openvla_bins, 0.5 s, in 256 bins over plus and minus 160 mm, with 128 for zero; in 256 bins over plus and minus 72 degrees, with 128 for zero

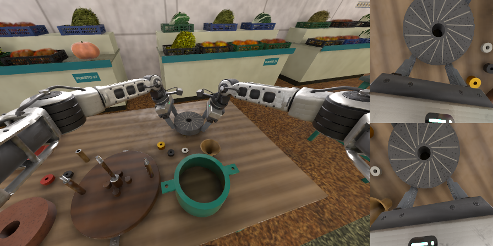R 91 -1 600, -34 62 71, 14 -71 69, 74. L -52 -14 614, 37 68 64, -13 72 -69, 74. Base. Head 3 41. Camera 439, 0 -75 -66

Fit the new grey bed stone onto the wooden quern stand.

129 114 60 128 126 126 171 129 115 58 127 127 126 173 128 128 128 128 128
